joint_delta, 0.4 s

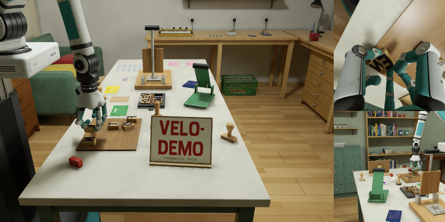R joints 21 34 134 0 11 -10, 387 -125 63, 0 0 -100, 98 -19 0, 34, tips 0 -43 147, 25 -8 109, 9 14 148, -8 13 148, -25 -8 108. Torso joints 766. Base. Camera 688 -1095 558, -2 91 -40, 100 2 0

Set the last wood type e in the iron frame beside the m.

R401456486496558593485t500512497i500501500m499492497r500494498l500500500 B500500500
